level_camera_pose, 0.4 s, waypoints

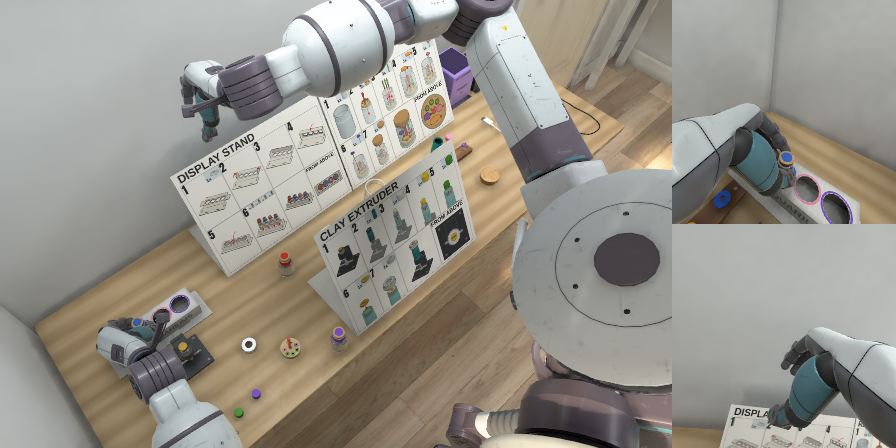R -272 742 757, -32 94 11, -40 -24 88, 67, tips 21 14 153, 30 102 155, 6 102 155. L -454 1115 472, -2 77 64, 100 4 -2, 25, tips 22 -34 153, 30 -78 155, 6 -80 154. Base. Camera 1185, 0 83 56, 100 0 0
R432685439468594511460476588067t500500500i500500500m500500500 L386779368498577564600504498025t500500500i500500500m500500500 B500500500

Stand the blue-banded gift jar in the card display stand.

L386775367498577564600504498038t500508500i500492499m500491500
